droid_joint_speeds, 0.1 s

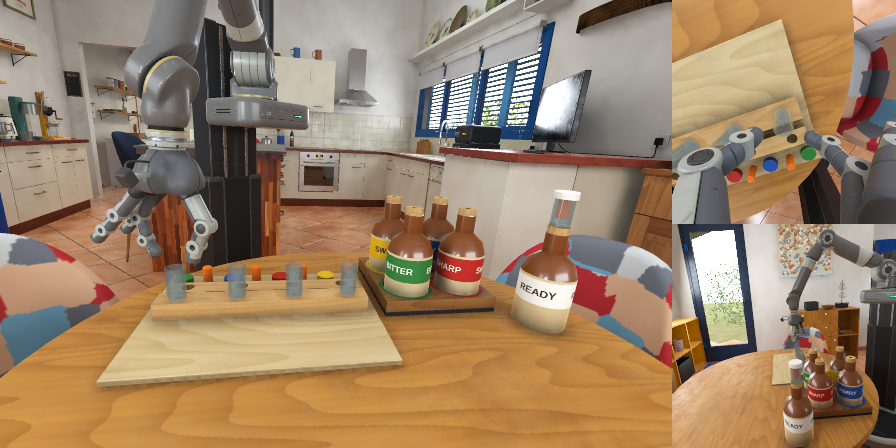R joints 51 54 -3 99 -7 33 93, 383 -446 140, -3 -1 -100, -91 -42 3, 55, tips 0 -40 176, 30 125 157, 0 38 178, -30 125 157. Torso joints 888. Camera 936 -707 348, -58 77 -26, 79 61 5

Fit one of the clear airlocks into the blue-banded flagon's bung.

[0.00, 0.19, 0.00, -0.10, 0.05, -0.11, 0.01, 0.65, 0.000, 0.030, -0.002, 0.000, 0.000, 0.000, 0.000, -0.027, 0.000, 0.000, 0.000, 0.000, -0.003]
